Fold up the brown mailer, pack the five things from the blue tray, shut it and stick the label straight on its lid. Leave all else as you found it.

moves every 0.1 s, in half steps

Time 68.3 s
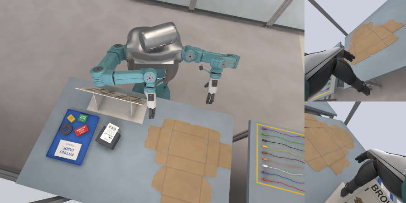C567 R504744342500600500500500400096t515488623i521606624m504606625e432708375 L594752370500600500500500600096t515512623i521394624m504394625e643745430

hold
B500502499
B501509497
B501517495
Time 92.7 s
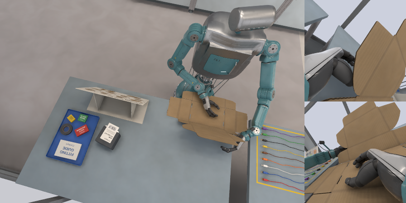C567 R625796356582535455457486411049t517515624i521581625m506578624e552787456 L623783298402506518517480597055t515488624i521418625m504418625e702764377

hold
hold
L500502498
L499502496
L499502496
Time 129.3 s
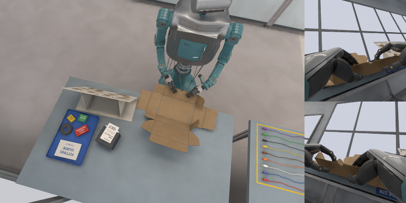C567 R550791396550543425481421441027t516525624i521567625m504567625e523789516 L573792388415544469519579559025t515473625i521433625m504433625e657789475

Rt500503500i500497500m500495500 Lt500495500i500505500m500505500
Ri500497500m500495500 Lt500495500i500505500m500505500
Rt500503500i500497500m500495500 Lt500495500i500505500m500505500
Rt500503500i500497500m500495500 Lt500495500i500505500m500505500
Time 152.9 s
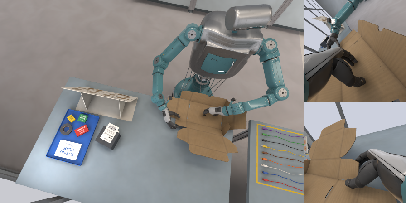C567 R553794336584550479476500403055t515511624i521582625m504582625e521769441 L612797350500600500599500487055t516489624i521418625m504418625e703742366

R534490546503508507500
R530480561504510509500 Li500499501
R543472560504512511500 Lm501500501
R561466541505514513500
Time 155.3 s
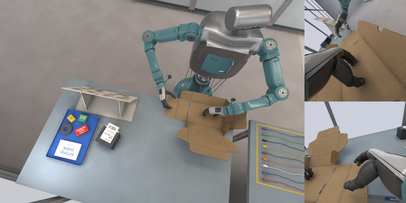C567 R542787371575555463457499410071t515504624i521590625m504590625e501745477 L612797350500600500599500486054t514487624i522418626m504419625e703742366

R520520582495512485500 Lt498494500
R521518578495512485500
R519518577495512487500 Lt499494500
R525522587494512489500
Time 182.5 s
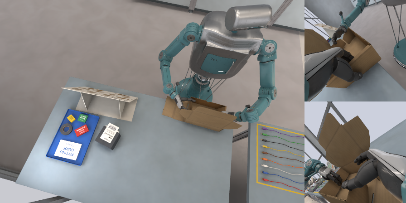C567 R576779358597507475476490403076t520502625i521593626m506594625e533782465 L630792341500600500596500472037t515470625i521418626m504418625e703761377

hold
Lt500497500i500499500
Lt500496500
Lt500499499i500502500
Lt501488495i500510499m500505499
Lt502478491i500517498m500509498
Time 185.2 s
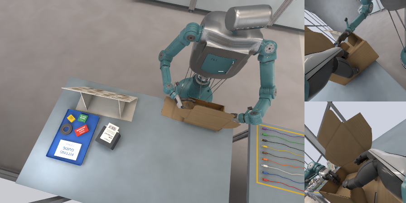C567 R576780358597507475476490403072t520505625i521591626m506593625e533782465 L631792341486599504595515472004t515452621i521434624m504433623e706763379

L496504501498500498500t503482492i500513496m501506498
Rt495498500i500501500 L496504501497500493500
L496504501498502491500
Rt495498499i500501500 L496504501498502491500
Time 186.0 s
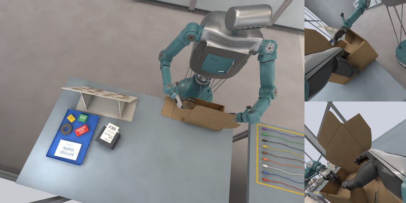C567 R576779359597507475476490403075t520503625i521592626m505594625e533782465 L631793340495600501596505472003t516452622i522434624m505433623e704761378

L500528500500500492500
L500528500500500492500t503479489m500504499
L500528500
hold
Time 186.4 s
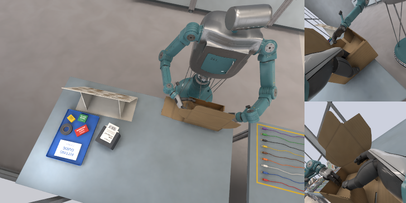C567 R576780359597507475476490403075t520503625i521592626m506594625e533782465 L631793340498600499596502472003t516452622i522434624m505433623e704761377

hold
L498522502t501487494i499509498m500503500
L498514502t500497499i500502500m500501500
L496508501t500501500i500499500m500499500
L494504501t500501500i500499500m500499500
L496500501t500501500i500498500m500498500
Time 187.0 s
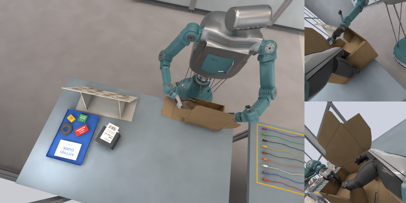C567 R576780358597507475476490403076t520502625i521592626m506594625e533782465 L630793341500600500596500472008t516455622i522432624m505432623e703761377

Lt500501499i500497500m500497500
Lt500510500i500492500m500492500
L496496501t500513501i500497501m500497501
L491472502t500520501i500493500m500493501
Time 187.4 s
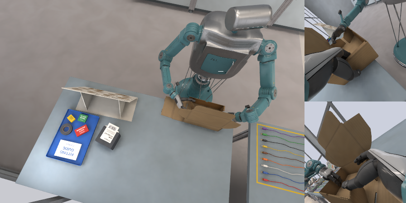C567 R576780358597507475476490403076t520502625i521592626m506594625e533782465 L630793341500600500596500472022t516463623i522426625m505426624e703761377

L487444503t500520501i500489500m499488501
L487420502t500518501i500486500m499486501
L487410502t500512501i499491501m500491501
L483414503i499498500m500498500
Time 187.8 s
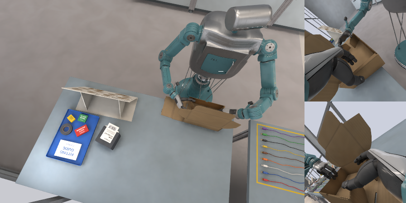C567 R576780358597507475476490403076t520502625i521592626m506594625e533782465 L628780341500600499596500472055t516484624i522414625m504413625e701755372

L481430504i500503500m500502500
L487460503i500504500m500504500
Li500504500m500504500e490500498
Lm500504500
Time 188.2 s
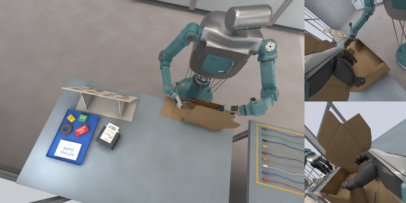C567 R576780358597507475476490403076t520502625i521592626m506594625e533782465 L625768342500600499596500472057t516488624i521417625m504416625e698751369

hold
R500506500t495504500i500495500m498499500 L494502501500498500500
R496488501t495511500i500491500m498497500 L461512512502490500500
R489468502t496519499i500487499m499494500 L430526522502484500500
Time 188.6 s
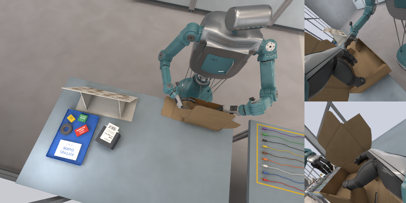C567 R576779359597507475476491403069t517506625i521587626m505593625e532781466 L622769343500600500597500475055t516488624i521418625m504418625e696752370

R485454503t499523498i500485499m500492500 L432560523500486500500
R483456511498502500500t501521496i500485498m500490499 L454590517498490500500
R472478539495514505500t499491500i500504500m500494500 L478604510
R455502570490528510500i500509501 L490596508
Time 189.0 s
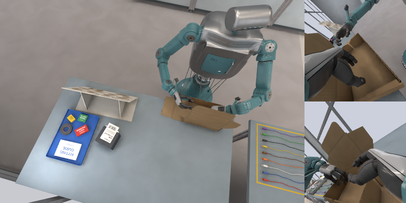C567 R573771360596507473474490404033t516529622i521571624m504584625e527778470 L611783347501600500598499482055t516488624i521418625m504418625e691760374

R447516587487534512500t499485502m500499501 L485562522500502502500
R468512557493522507500 L486524520
R490506520
L500502500
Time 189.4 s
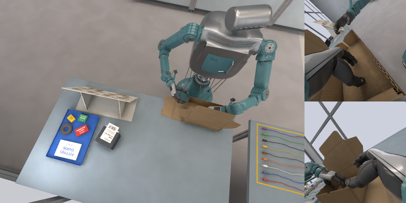C567 R564773373589511456458482411055t515512624i521582626m504582625e532777487 L609793350500600500598500482055t516488624i521418625m504418625e691764377

hold
R500500500
hold
hold
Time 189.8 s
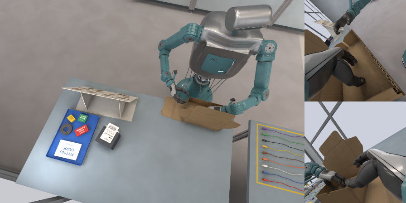C567 R564773373589511456458482411055t515512624i521582626m504582625e532778487 L609793350500600500598500482055t516488624i521418625m504418625e691764377

R484506527497510504500 L491502513
R468512559493524507500 L482504529
R451518588487534512500 L467506552500504500500
R442526603485540513500 L460510565
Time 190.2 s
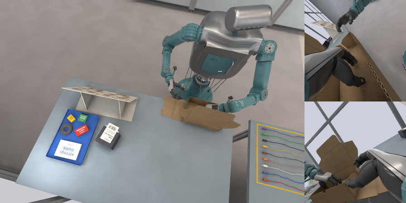C567 R558775383581513443447476419055t515512624i521582626m504582625e545778500 L605794356500600500598500481055t516488624i521418625m504418625e689765378

R444550603487536512500e645492568 L471508563500504500500
R455574593490528510500e615492536 L491504555
R470586569e576502505 L504502550500498500500
R485584546498506502500e543508488 L512502543
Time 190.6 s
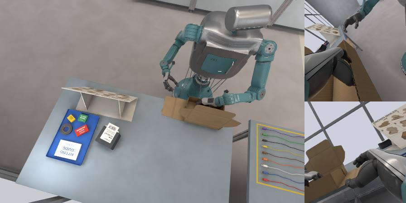C567 R548787400567514427434466433055t515512624i521582626m504582625e570777510 L602795367500600500598500479055t516488624i521418625m504418625e689769382

R495554524 L517500508500496500500
R498522508 L523496466
L532494435502498500500
L536492424502496500500
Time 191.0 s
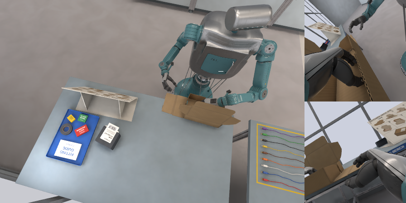C567 R547796405566513426433466434055t515512624i521582626m504582625e572777508 L607795364500600500598500482055t516488624i521418625m504418625e693768381

L535494430
L528494442
L515496464498498500500
hold
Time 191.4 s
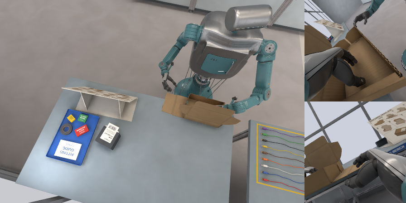C567 R547796405566513426433466434055t515512624i521582626m504582625e572777508 L613793352500600500599500484055t516488624i521418625m504418625e695765378

hold
hold
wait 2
R502500502
L502500502
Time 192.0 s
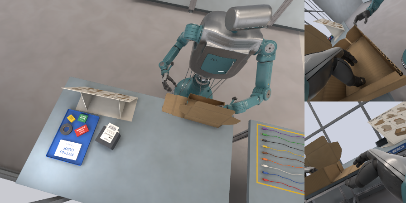C567 R547796405566513426433466434055t515512624i521582626m504582625e572777508 L613793351500600500599500484055t516488624i521418625m504418625e695765378

hold
hold
hold
R503536507500502500500 L501522506500502500500
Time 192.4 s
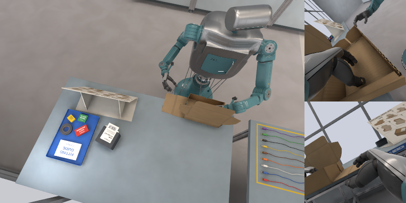C567 R547797405566513426433466434055t515512624i521582626m504582625e572777508 L613794352500600500599500484055t516488624i521418625m504418625e695765378

R506568509500504500500 L502538513500504500500
R500560488 L500530510500504500500
R490530461 L501518504
R485494454499496506500
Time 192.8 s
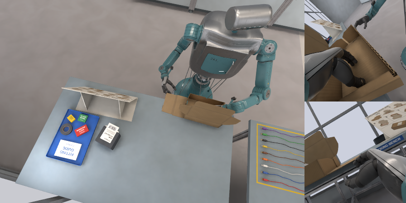C567 R546806401565513425432465435055t515512624i521582626m504582625e573782501 L613797353500600499598500482056t514489624i521418625m504419625e695766380

R485464462496490511500
R489434475492482521500e442498504 L502518500502500500500m500499500
R493420484490474529500e422488513 L502518502
R500422482487468534500e414488501
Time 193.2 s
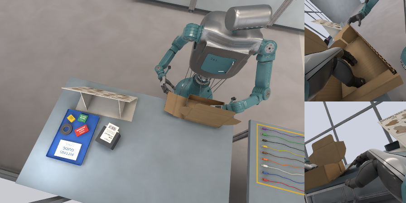C567 R544795397572519433446453430054t515512624i521580626m504582625e562781501 L613797353500600499598500482056t514489624i521418625m504419625e695766379

R504432472484466538500e415494478 Li501500501
R507440467482464539500i501502500e418498463 Lt501498501
R509444465482464539500e418496453 Lt502497501
R513452464484464540500i501503500
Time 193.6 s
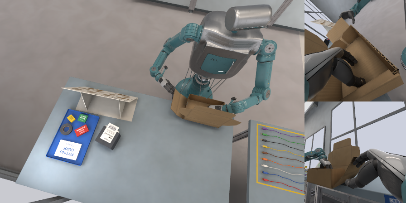C567 R546781391580535452486432428054t515512624i521581625m504582625e544780494 L613796353500600499598500482056t515489625i521419626m504418625e695766379

R516458460484464540500 Lt502497500i501499500
R519462457484464540500
R521464457484464540500 Lt502497500
R525466458484464540500i500502500
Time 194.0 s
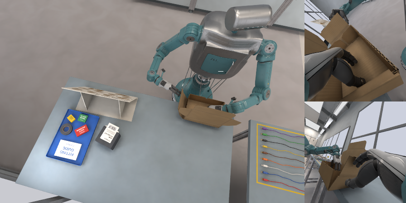C567 R550775384579552466521426436055t515512624i522582625m504582625e529778480 L613796353500600499598500482056t515489625i521418626m504418625e695766379

R527468457486464540500
R532470455486464540500 Lt502496500
R538472455487466542500i499502500 Li501499500
R540474455489468543500
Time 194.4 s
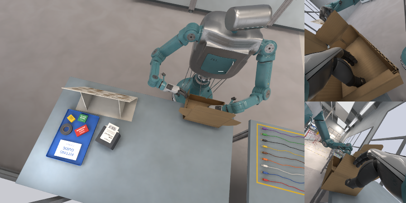C567 R558768374565574480562434457055t515512624i521582625m504582625e519771460 L613796353500600499598500482056t515489624i521418625m504418625e695766379

R543478458489468543500
R551484459493472544500
R561498461497478544500
R561528472503488537500 Lt502496500
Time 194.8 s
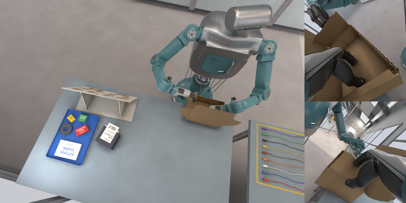C567 R567767367545589487584454473055t515512624i521582625m504582625e516764441 L613797353500600499598500482056t515489624i521418625m504418625e695766379

R553558480507496528500
R535580489506500522500
R520586492506500522500i501499500 Lt502496500
R511574496510500533500i501498500
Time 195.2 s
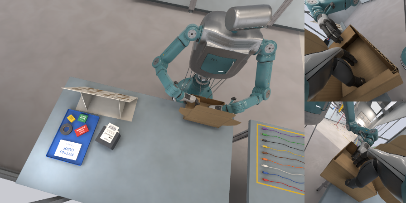C567 R574784365525597493593474473056t515512624i521584625m504582625e520766436 L613797353500600499598500482056t515489624i521418625m504418625e695766379

R507552495512500541500t500503500i500497500m500497500
R501532496510502533500t500505500i500495500m500499500
R495522497506502520500i500495500 L501514504
R492518498503500513500t500499500i500499500 L501492504t502496500
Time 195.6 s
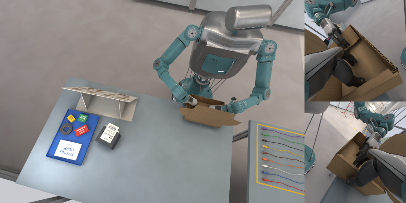C567 R574790365504600499596496471049t515516625i521579625m504581625e521764431 L613796353500600499598500482055t515488624i521417625m504418625e695766379

R492516498502500511500t500505500i500497500m500497500 L501462504i500501500
R492510500501500504500 L500428500t501499500
R489504502500500498500t500506499i500496499m500497499 L502412498t499498500i499503500m500503500
R487502503499500496500t500505499i500495499m500496499 L518416491500504500500t499496500i500508500m500508500
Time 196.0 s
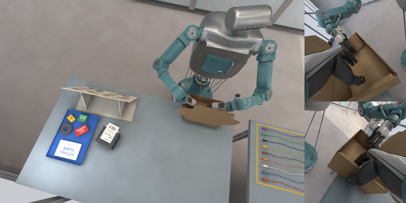C567 R572792365502600500596498471044t515519624i521577625m505579625e521763431 L614782353500600499598500482049t516484624i521420625m504420625e695762376

R487502503497500493500t500505499i500495500 L540428486500506500500i500507500m500510500
R489500504497500493500t500506499i499495500m500496500 L562452478502508500500t499496500i500505500m500505500
R489500504499500494500t501507499i499494500 L577474473502512500500t499497500i500504500m500504500
R491500502498500491500t501508499i500493499m500496500 L575486472500512498500t499497500m500502500
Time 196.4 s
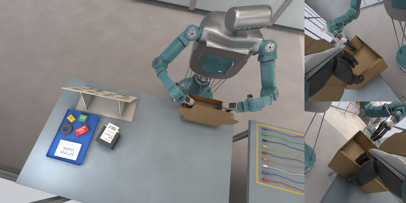C567 R569792365507600498596493472038t515522624i521575625m505576625e520764434 L627773348500600500597500475037t515480624i521427625m504428625e702756373

R493500503496500489500t501509499i500493499m500496500 L564490478500510498500t500496500i500503500
R494500501496500489500t501510499i500493499m500495500 L537494487t500499500i500501500
R496502501498500489500t501510498i500492499m500495499 Lt500496500i500503500m500501500
R496502501t500511498i500491499m500494499 Lt500501500i500499500m500500501
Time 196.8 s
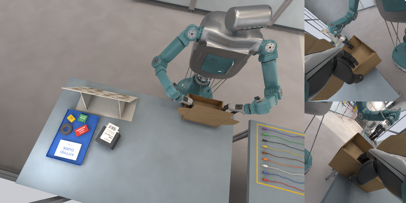C567 R569792366515599496595485472028t516528623i521570625m505571625e519765437 L634771346500600500596500471032t515477624i521430625m504429625e707754373

Rt500511497i500491498m500494498 Lt500501500i500499500m500499500
Rt500511498i499491498m500495499 Lt500501500i500499500
Rt501511497i499490497m500495499
Rt501512497m500495499
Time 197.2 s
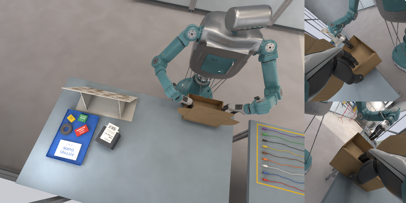C567 R568792366515599496595485472022t516531623i521567625m505568624e519765437 L634771346500600500596500472034t515478624i521429625m504428625e707754373

Rt501514496i500489497m500494499
Rt501515496i500489497
Rt501516495i500488497m500494498
Rt501517495i500487497m500493498 L498504502
Rt501519494i499486496 L495520503500496500500
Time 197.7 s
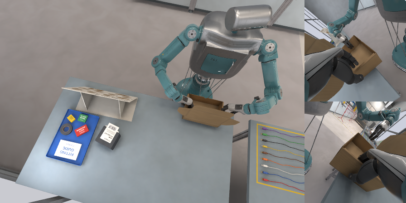C567 R568792366515599496595485472020t516531623i521566625m504567625e519765437 L634772346500600500596500472034t515478624i521429625m504428625e707754373

Rt501520494i499485496m500492498 L493534505500492500500
Rt502522492i499484495m500491497 L495536505
Rt502523492 L498530502
R500500500499500496500 L500520500m500500501
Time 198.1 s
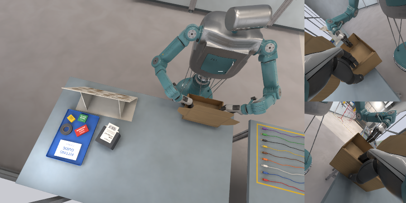C567 R568792366515599496595485472019t515531624i521565625m504566625e519765437 L632777347499600500597501475033t515478624i521429625m504430623e708757375

R498500500497500493500t502524491i499483494m500491497 L502518498
R498500500498500491500t502525490i499482494 Lm500498503
R498500498498500489500 Lm500497503
R498500498496500489500 Lm499496504
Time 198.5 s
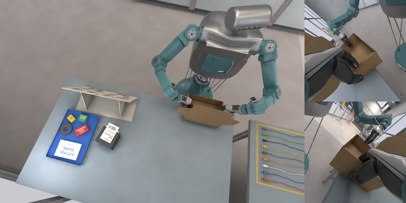C567 R568792366521598494594479472018t515532623i520565625m504566625e519766439 L632777347499600500597501475032t515478624i521429625m504431623e708757376

R500500500496500489500i500481493m501490496 Lm499495504
R500500500498500489500 Lm499494505
R500500498500500492500
R503500496499500494500 Lm500492505
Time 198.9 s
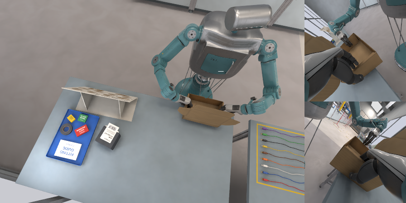C567 R568792366527596493592472472012t515535622i521561624m504563624e519767441 L632777347498600500597501475032t515478624i521429625m504432624e708757376

hold
Lm499491505
Rt502521492i500487495m500495498 Lm499490504
Lm499490504
